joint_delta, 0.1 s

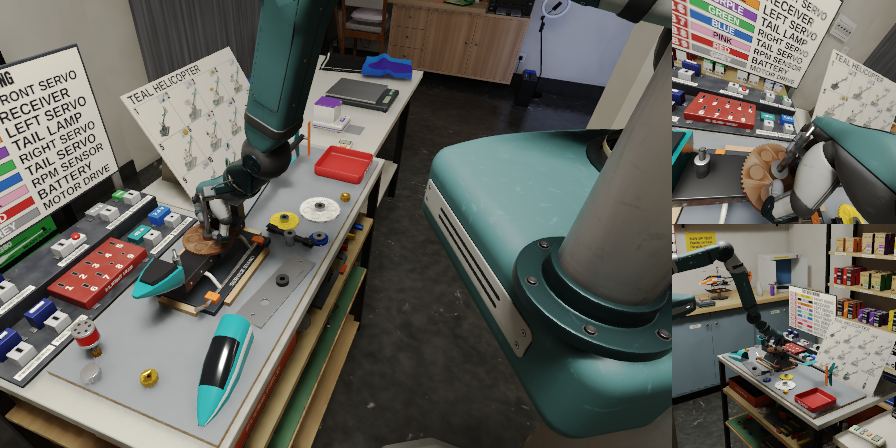R joints -49 68 96 -24 25, 424 468 105, -14 24 -96, 87 49 0, 27, tips 16 17 107, 16 76 108, 7 43 74. Torso joints 873. Base. Camera -188 359 604, 76 -17 -63, -18 -98 5

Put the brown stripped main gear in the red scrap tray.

R500517488495500493t501505500i501495500m500500500 B500500500
